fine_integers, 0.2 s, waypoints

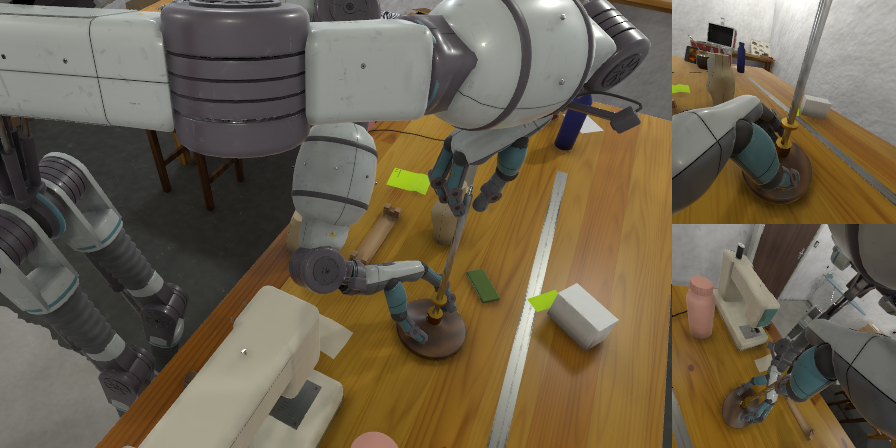R 737 -10 1121, 0 1 -100, -94 -33 0, 13, tips 22 41 154, 30 74 155, 6 75 155. L 733 -7 818, 68 -27 -68, -49 -86 -15, 64, tips 23 -16 153, 30 -100 155, 5 -101 154. Base. Camera 657 -584 1602, -14 70 -70, 97 23 3
73743,-1040,112108,-25612,18147,104,1316,2153,4090,15356,2973,7404,15505,590,7488,15485,73327,-692,81760,27049,-8066,12190,6390,2262,-1593,15335,3006,-9974,15499,530,-10071,15416,0,0,0

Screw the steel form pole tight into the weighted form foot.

74142,-934,112008,-25290,18590,104,251,2149,4550,15374,2973,6704,15505,590,6888,15485,73365,-573,80842,27171,-8012,12118,6549,1277,-1368,15297,3004,-9997,15500,324,-9918,15432,-7,-3,0
